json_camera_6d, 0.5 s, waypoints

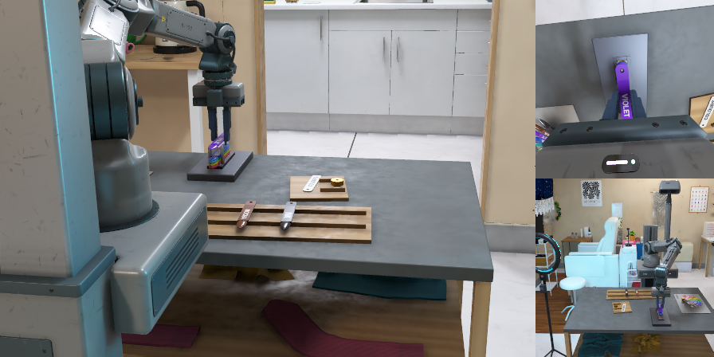R -110 -99 1739, 2 95 30, 98 4 -19, 19. Base. Camera 508, -2 -95 -30
{"arm": {"position": [-0.110, -0.099, 1.739], "rotation": [0.195, -0.299, 0.934, 0.980, 0.036, -0.193], "gripper": 0.019}, "base": [0.000, 0.000, 0.000]}

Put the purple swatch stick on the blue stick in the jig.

{"arm": {"position": [-0.109, -0.090, 1.742], "rotation": [0.195, -0.299, 0.934, 0.980, 0.036, -0.193], "gripper": 0.010}, "base": [0.000, 0.000, 0.000]}
